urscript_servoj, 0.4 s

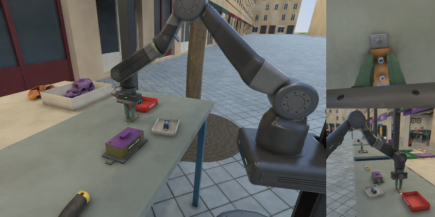R joints 8 58 65 0 57 97, 661 -147 18, 1 0 -100, 97 -26 1, 20. Torso joints 478. Base. Camera 364 643 404, 16 -91 -38, -99 -17 0
servoj([0.1348, 1.0057, 1.1396, 0.0017, 0.9876, 1.7000])
rq_move(209)
set_torso([0.478])
set_base([0.000, 0.000, 0.0000])

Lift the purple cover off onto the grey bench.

servoj([0.1288, 0.9802, 1.1393, 0.0018, 1.0143, 1.7059])
rq_move(163)
set_base([0.000, 0.000, 0.0001])
